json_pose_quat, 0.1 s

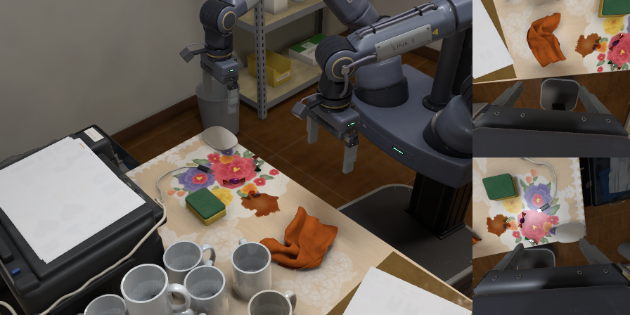R 573 -214 192, 8 0 -100, 5 -100 0, 110. L 497 146 220, 0 0 -100, 0 -100 0, 110. Camera 1045 777 893, -35 -69 -64, -86 50 -6
{"right": {"position": [0.573, -0.214, 0.192], "rotation": [0.001, -0.999, -0.026, -0.039], "gripper": 0.110}, "left": {"position": [0.497, 0.146, 0.220], "rotation": [0.000, -1.000, 0.000, 0.001], "gripper": 0.110}}

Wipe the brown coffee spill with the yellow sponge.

{"right": {"position": [0.606, -0.172, 0.178], "rotation": [0.003, -0.998, -0.035, -0.058]}, "left": {"position": [0.497, 0.163, 0.220], "rotation": [0.000, -1.000, 0.000, 0.000]}}
